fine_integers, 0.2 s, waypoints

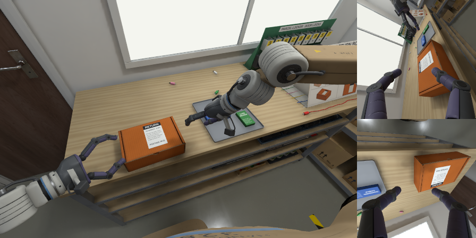R 418 -199 985, 38 37 -85, -6 93 37, 66, tips 0 -42 146, 0 41 147. L 381 84 995, 49 -84 -25, -50 -3 -87, 65, tips 0 41 146, 0 -41 147. Base. Head -17 48. Camera 93 -23 1412, 64 -20 -75, -30 -96 0
41812,-19892,98454,205,26913,5376,6643,0,-4171,14583,0,4132,14652,38148,8374,99473,-11681,21558,-18986,6536,0,4120,14592,0,-4076,14698,0,0,0,-3010,8386

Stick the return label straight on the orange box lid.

done
